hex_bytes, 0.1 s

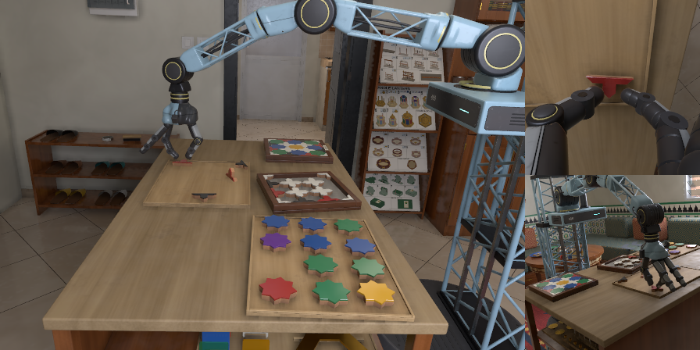R -261 416 1323, 1 100 -1, -100 1 5, 21, tips 0 -24 176, 30 125 157, 0 21 179, -30 125 157. Base. Camera 466, 1 34 94, 100 -4 0

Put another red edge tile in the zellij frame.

800800800800800800DBB800800800800800800800800800800800800800800800
